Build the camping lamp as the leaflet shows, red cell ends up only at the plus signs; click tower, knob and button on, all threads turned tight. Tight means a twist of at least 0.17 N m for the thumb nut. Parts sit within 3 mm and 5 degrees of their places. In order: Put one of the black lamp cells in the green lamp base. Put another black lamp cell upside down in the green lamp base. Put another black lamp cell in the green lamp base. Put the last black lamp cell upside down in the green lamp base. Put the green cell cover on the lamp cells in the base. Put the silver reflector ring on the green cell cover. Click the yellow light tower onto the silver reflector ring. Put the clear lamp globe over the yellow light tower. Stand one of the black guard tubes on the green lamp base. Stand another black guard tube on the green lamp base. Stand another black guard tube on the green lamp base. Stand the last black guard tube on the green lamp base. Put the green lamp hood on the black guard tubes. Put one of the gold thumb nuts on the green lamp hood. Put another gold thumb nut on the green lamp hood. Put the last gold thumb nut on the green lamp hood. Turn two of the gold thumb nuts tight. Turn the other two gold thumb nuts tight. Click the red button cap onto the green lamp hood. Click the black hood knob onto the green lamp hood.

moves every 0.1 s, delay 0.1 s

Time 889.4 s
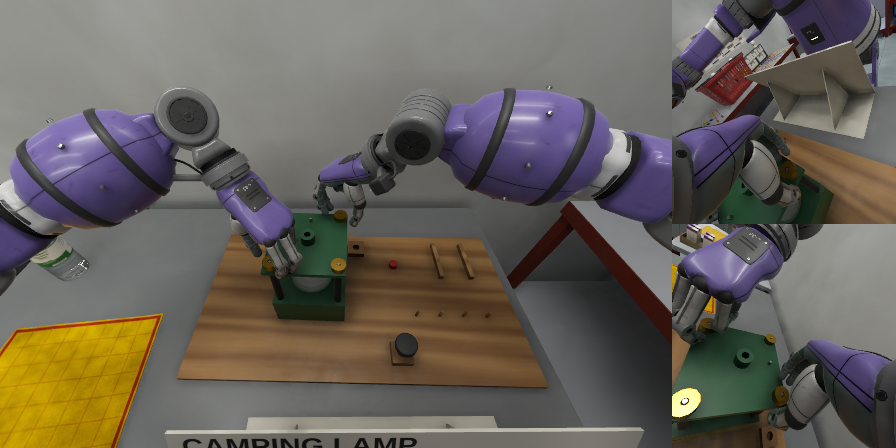C548 R502591337500600500419500558043t515517625i523575625m506576626r490540566e588543288 L473591310500600500418500558043t515483625i524424625m506425625r490460566e403557279 E500547

hold
hold
R499500507 L501500493
R497500512 L502500488
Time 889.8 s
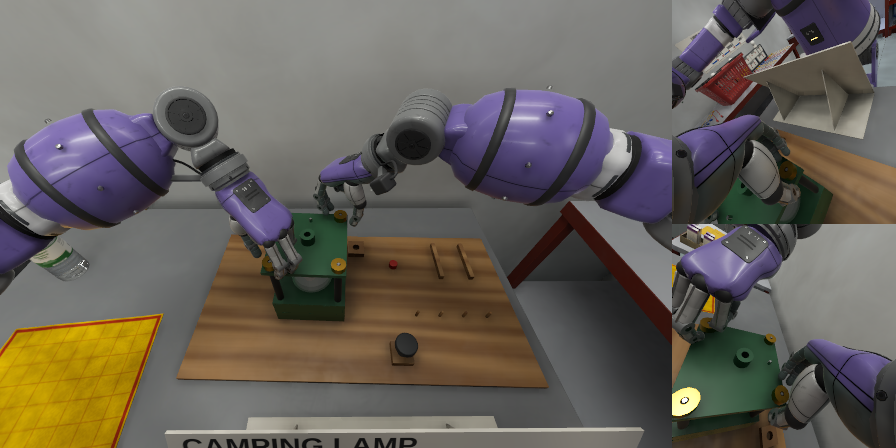C548 R502592338500600500419500558043t515518625i523575625m506576626r490540566e588543288 L473591309500600500418500558043t515482625i524424625m506425625r490460566e403558279 E500547

R493500507 L505500493
R490500499 L509500501
R489500494t500501500 L512500506
R488500493 L513500507
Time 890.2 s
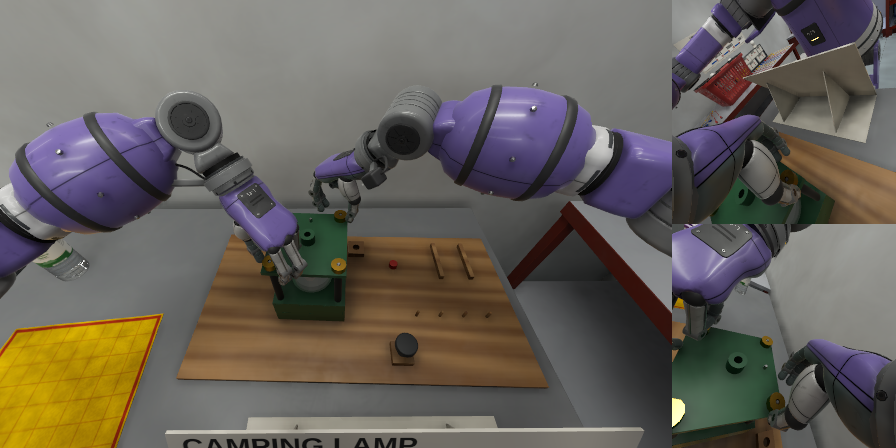C548 R499592339500600500419500558047t514514625i523575625m506576626r490540566e585544290 L476591308500600500418500558046t515485625i524424625m506425625r490460566e404558280 E500547

R486500497t501505499 L514500503t499496499
R486500501t502507499 L514500498t499494499
R487500506t502510499 L512500493t500492499
R492500511t500511499 L509500489t502490499
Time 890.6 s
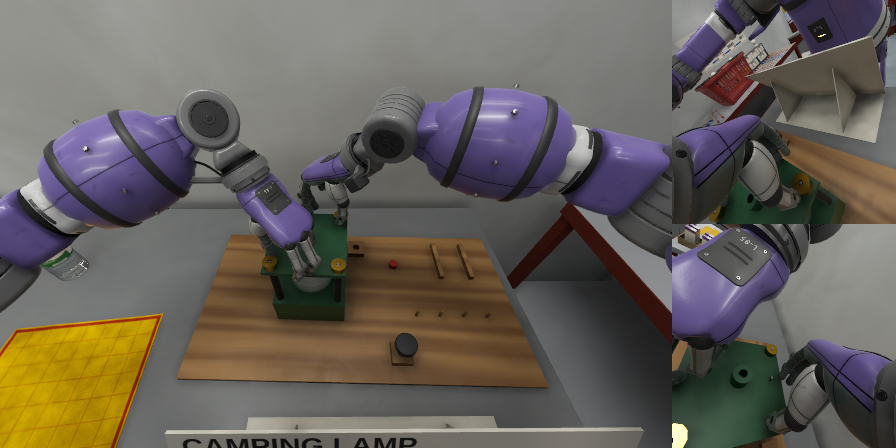C548 R494592338500600500418500558046t518514624i523575625m506576626r490540566e581544292 L482591308500600500418500558047t512487624i524424625m506425625r490460566e408559282 E500547

R497500514t498509499 L504501487
R502500514t496505499 L498501486t506492500
R507500512t495502500 L493501488t506496500
R511500508t496499500 L489500491t506500501
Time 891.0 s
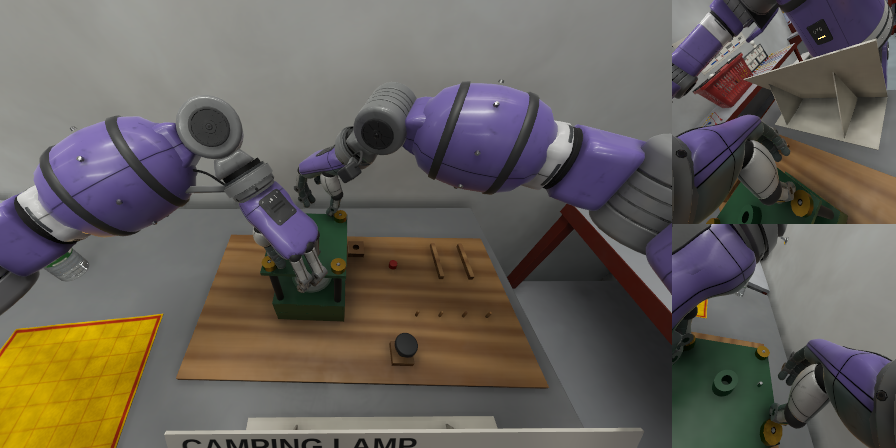C548 R493592344500600500418500558036t516525623i523575625m506576626r490540566e578544293 L482592303500600500419500558036t515475623i524424625m506425625r490460566e406560280 E500547

R513500504t497497501e509497497 L487500496t504503501
R513500499t498496501e511496496 L487500501t502505501e490495494
R512501494t499493501 L488501507t501506501
R509500489t501493501 L492500511t499505500
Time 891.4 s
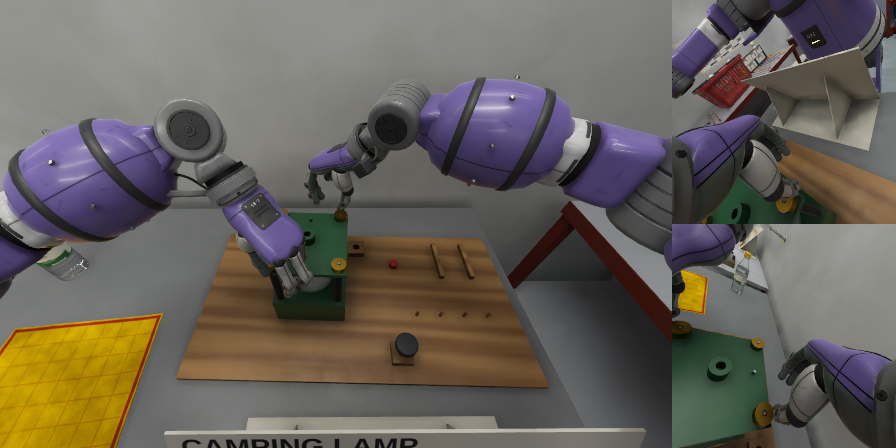C548 R499591344500600500419499558037t512524624i523575625m506576626r490540566e583543291 L477591303500600500418500558037t520476624i524424625m506425625r490460566e402558278 E500547

R503501486t502492501 L496501513t497507500
R498501486t504493501 L501500514t495507500
R492501488t506495501 L507500512t493506500
R489500491t507499500 L511500509t492503500
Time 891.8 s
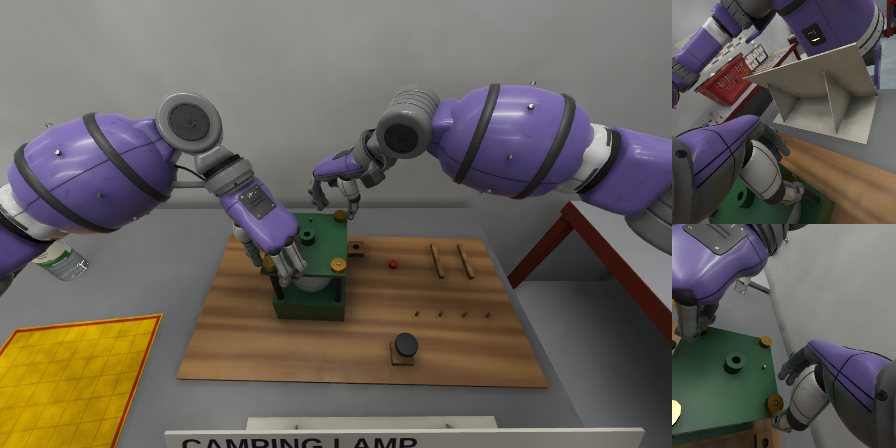C548 R499591339500600500419500558048t511513625i523575625m506576626r490540566e585543290 L476591308500600500418500558046t519486624i524424625m506425625r490460566e404558280 E500547

R486500495t507503500 L514500504t493499500
R486500501t504505500 L514500499t495496500
R488500506t502507500 L512500494t498495500
R492500510t500506499 L508500490t501494500
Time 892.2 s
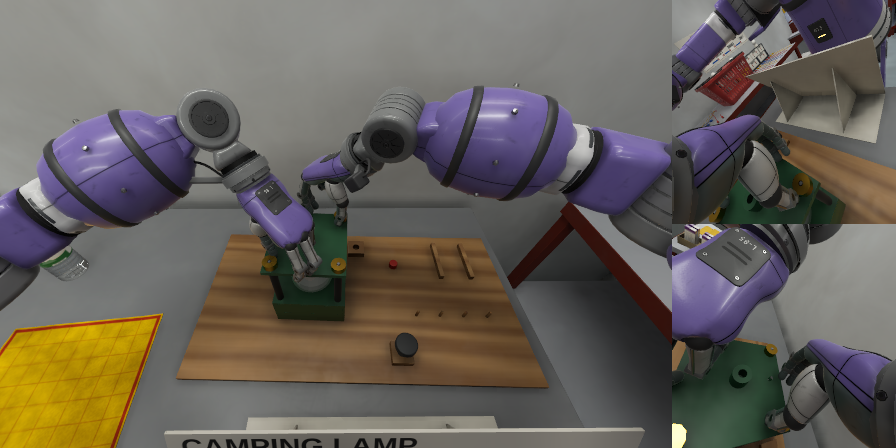C548 R494592339500600500418500558046t520514625i523575625m506576626r490540566e581544292 L482591308500600500418500558046t510485624i524424625m506425625r490460566e408558282 E500547

R496499513t497506499 L503500487t503495500
R501500514 L498500487t504496500
R507500512t494502500 L493500488t507496500
R512501508t493500500 L489500491t509499501
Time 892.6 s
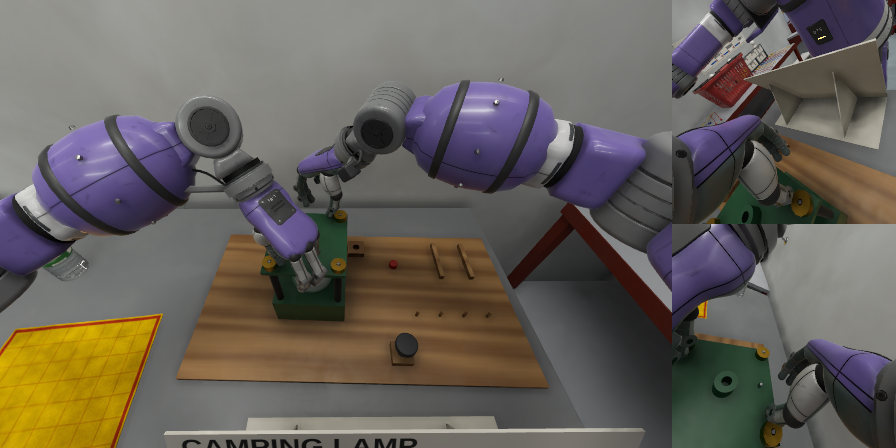C548 R493591343499600500419500558038t520522624i523575625m506576626r490540566e578544293 L482591303500600500419500558038t508477623i524424625m506425625r490460566e405559280 E500547

R514501504t492498500 L486501496t510503501
R514501499t493494501 L486501501t507506501
R513501494t496492501 L487501507t505508501
R510501489t499490501e513497494 L491500511t501509501
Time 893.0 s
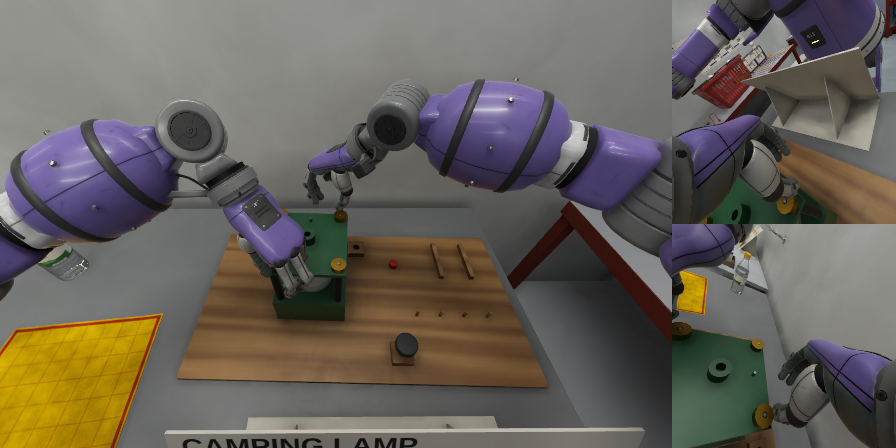C548 R499591344500600500419499558036t511524624i523575625m506576626r490540566e582544291 L477591303500600500419500558039t519479624i524424625m506425625r490460566e402559278 E500547

R504501486t501490501 L496500513t499506501
R499501486t504491501 L501500513t496505500
R493501487t506495501 L507500511t495502500
R489501490t507499501 L511500508t495500500
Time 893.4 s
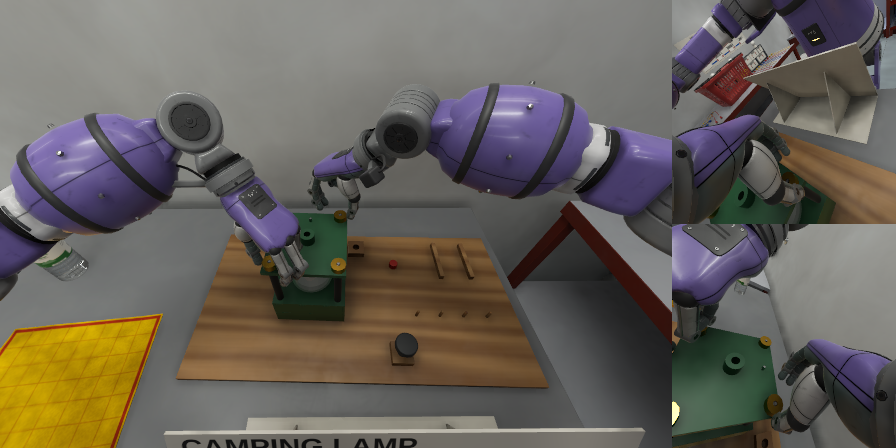C548 R499591339500600500419500558048t512512624i523575625m506576626r490540566e585543290 L477591308500600500418500558047t518487625i524424625m506425625r490460566e404559280 E500547

R487500496t505503500 L512500504t496497500
R487500501t503505500 L513500499t496494499
R489500506t501507500 L512500493t498492499e503498503
R492500510t500507500 L509500489t500493499
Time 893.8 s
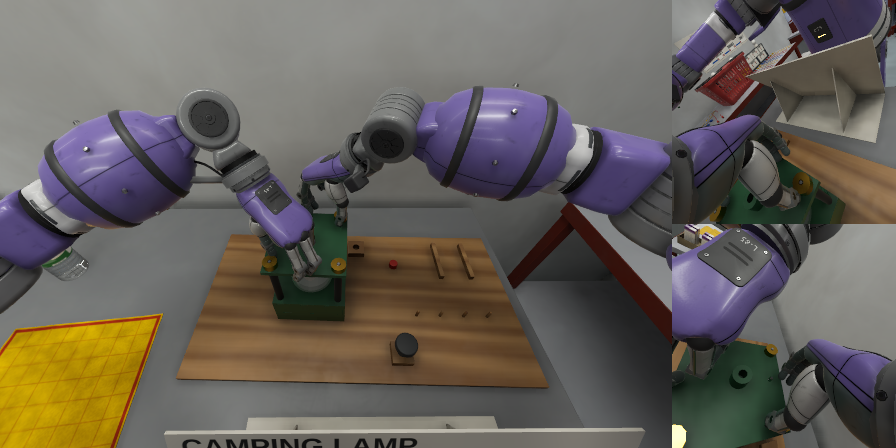C548 R493592339500600500419500558047t519513625i523575625m506576626r490540566e581544292 L482591308500600500419500558044t511484624i524424625m506425625r490460566e408559282 E500547

R497499513t498507499 L503500486t503493500
R502499514t496507499 L498501486
R507500513t493505499 L493501488t506498500
R512501509t492501500 L489501491t508500501
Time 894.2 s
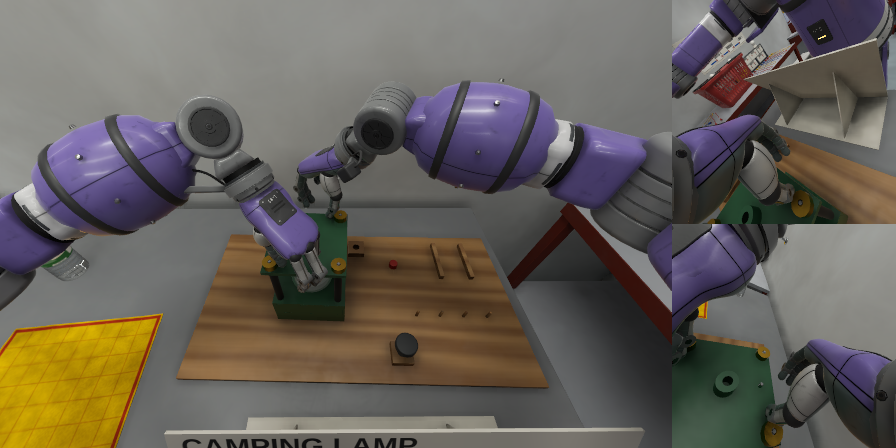C548 R494591344500600500419500558037t516523624i523575625m506576626r490540566e578544293 L481591303500600500419500558036t512476623i524424625m506425625r490460566e405559280 E500547

R514501503t494498500 L486500496t508503501
R514501499t496495500 L485500501t506506501
R512501494t497493501 L487501507t503508501
R510501490t500491501 L490501511t501510501
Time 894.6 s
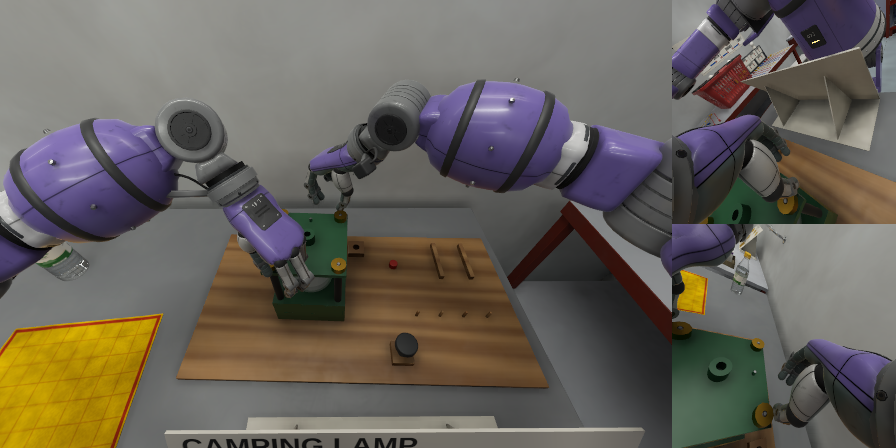C548 R499591344500600500419499558036t511525623i523575625m506576626r490540566e582544291 L477591303500600500419500558038t520478624i524424625m506425625r490460566e402558278 E500547

R509501488t502491501e512497494 L496500513t498507501
R509501488t504491501e512496494 L501500513t496506500
R507500487t505495501 L507500511t495502500
R504500487t502501500 L511500508t495500500
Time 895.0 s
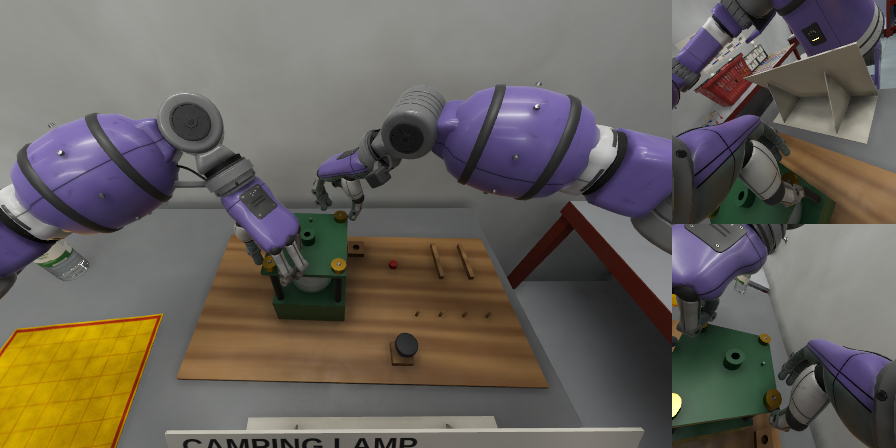C548 R502592339500600500419499558046t514515625i523575625m506576626r490540566e587543289 L477592308500600500418500558047t518487625i524424625m506425625r490460566e404558280 E500547

Rt501503500 L513500504t496497500
R500500497 L513500498t497495500
L511500493t499494499
Rt500501500 L509500489t501493499
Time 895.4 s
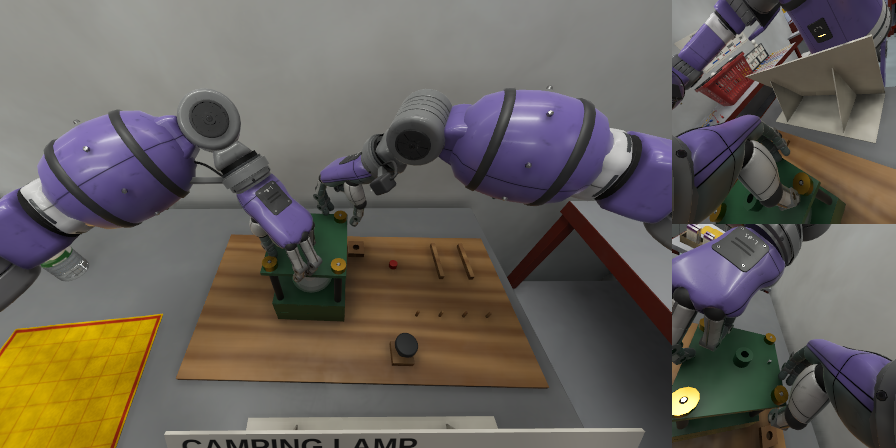C548 R502592337500600500419500558043t515518625i523575625m506576626r490540566e588543288 L482591308500600500418500558047t511487625i524424625m506425625r490460566e408559282 E500547

L508500488t503493500
L506500493t504495500
L502500505
L497500517t501501500
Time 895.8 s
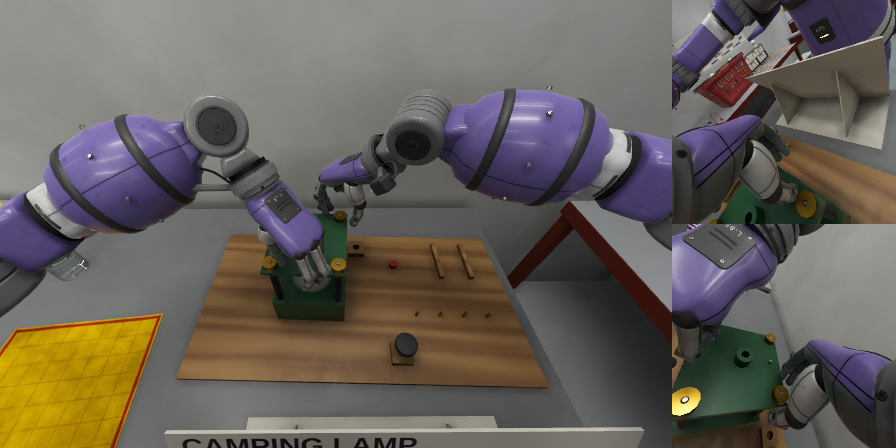C548 R502592337500600500419500558043t515518625i523575625m506576626r490540566e588543288 L484592306500600500419500558040t515479624i524424625m506425625r490460566e408559283 E500547

L489500518
L481500512t500502500
L474500503
L474500495e481495487
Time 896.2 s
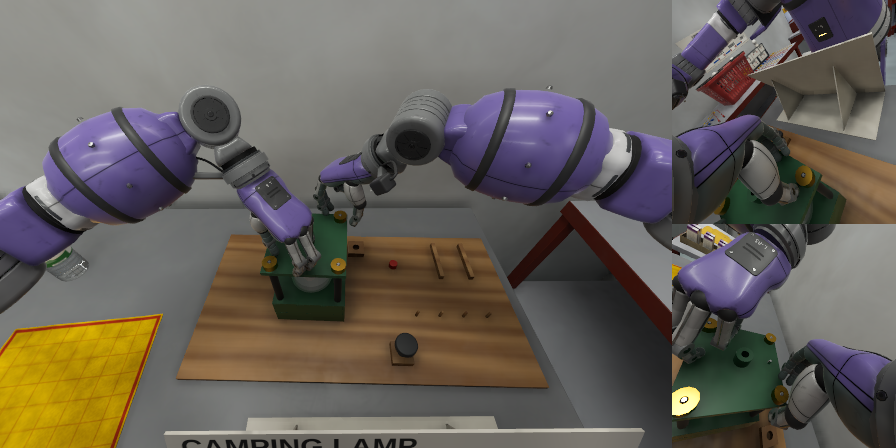C548 R502592337500600500419500558043t515518625i523575625m506576626r490540566e588543288 L477592311500600500418500558042t515481624i524424625m506425625r490460566e406558281 E500547

L484500494
hold
hold
hold
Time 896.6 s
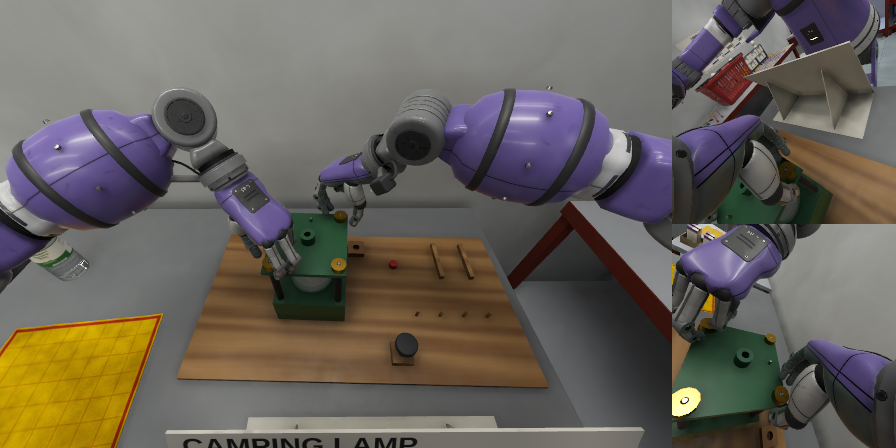C548 R502592337500600500419500558043t515518625i523575625m506576626r490540566e588543288 L473592310500600500418500558042t515481624i524424625m506425625r490460566e403557279 E500547

hold
L501500494
L503500489
L507500493
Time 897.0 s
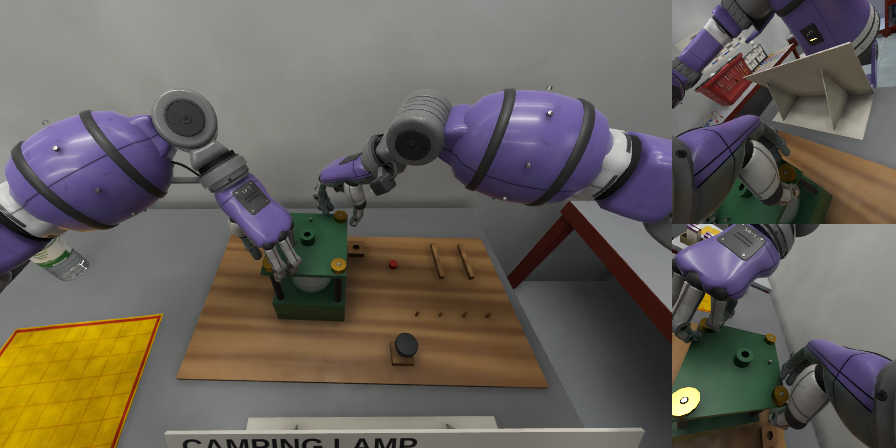C548 R502592337500600500419500558043t515518625i523575625m506576626r490540566e588543288 L474592308500600500418500558042t515481624i524424625m506425625r490460566e402558278 E500547

L510500501
L512500506
L513500507
L514500503
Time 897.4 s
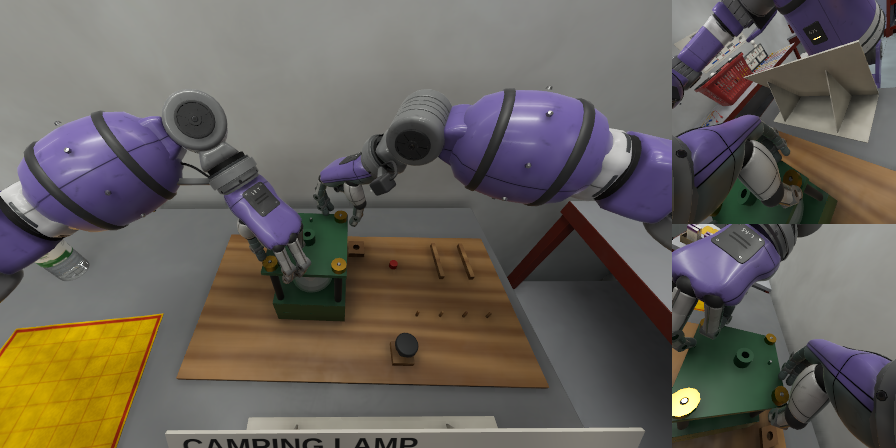C548 R502592337500600500419500558043t515518625i523575625m506576626r490540566e589543288 L478592309500600500418500558047t517486624i524424625m506425625r490460566e406558281 E500547

L514500498t497494500
L512500493t499492500
L509500489t501491500
L504500486t503492500
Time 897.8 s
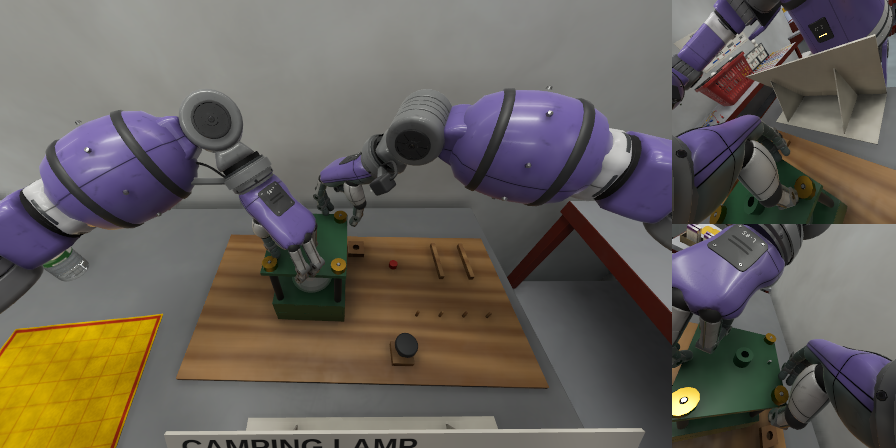C548 R502592337500600500419500558043t515518625i523575625m506576626r490540566e588543288 L483591307500600500419500558044t511483624i524424625m506425625r490460566e408559282 E500547

L499500486t505493500
L493501488
L489501491t507500500
L487500496t504502500
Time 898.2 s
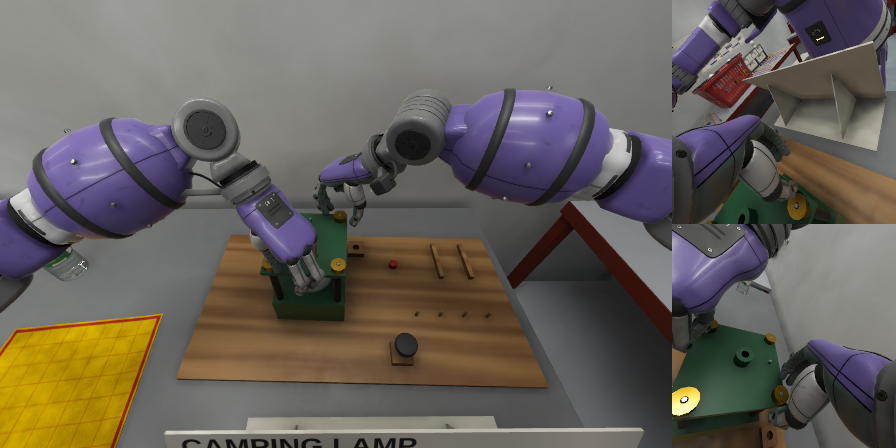C548 R502592337500600500419500558043t515518625i523575625m506576626r490540566e588543288 L481592302500600500419500558035t515475624i524424625m506425625r490460566e404559279 E500547

L487500501t503505500
L489500507t501505500
L491500511t499507500
L496500514t496508501
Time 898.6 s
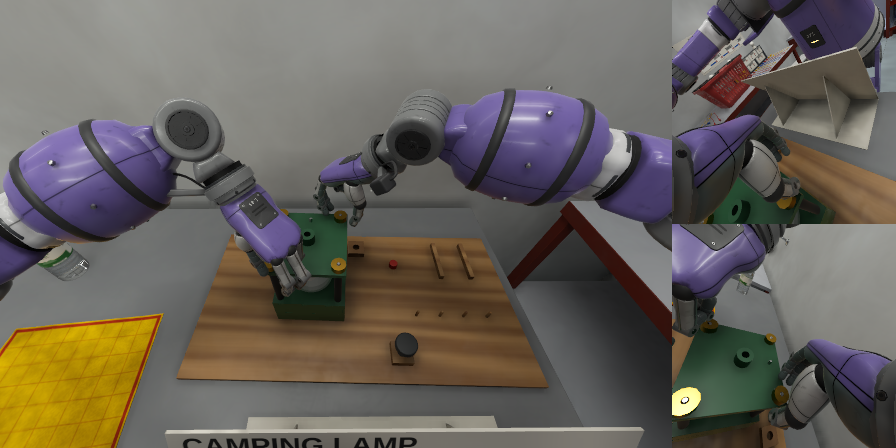C548 R502592337500600500419500558043t515518625i523575625m506576626r490540566e588543288 L476592304500600500418500558038t520478624i524424625m506425625r490460566e402559278 E500547

L501500515t495506501
L502500515t493505500e507496508
L501500513t493502500
L495500507t497499500
